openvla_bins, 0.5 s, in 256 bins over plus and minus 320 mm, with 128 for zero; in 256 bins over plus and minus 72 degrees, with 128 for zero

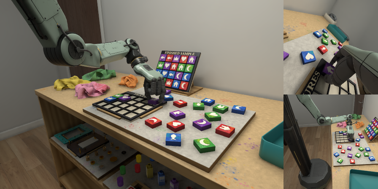R 59 19 844, 7 97 23, 72 10 -68, 25, tips 19 26 148, 19 86 150, 8 53 80, -13 49 72. Base. Camera 348, -5 -94 -33

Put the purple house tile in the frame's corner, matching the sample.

128 129 128 133 128 127 22 128 128 128 128 128 128 128 128 128 128 128 128 128 128 128
